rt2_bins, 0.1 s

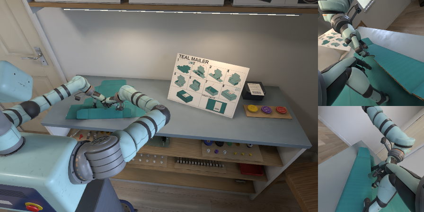R 527 -38 38, 3 20 -98, 19 96 20, 37, tips 5 3 91, 13 69 91, 5 37 62. L 566 29 13, 0 -2 -100, -3 100 -2, 53, tips 19 7 103, 15 -81 106, 5 -37 63. Base. Camera -191 -430 820, 70 9 -71, 12 -99 -1

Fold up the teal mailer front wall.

0 128 128 128 128 128 128 132 128 129 128 128 128 128 128 128 128 128 128 128 128 128 128 98 128 128 128 128 128 128 128 128 128 128 128 128
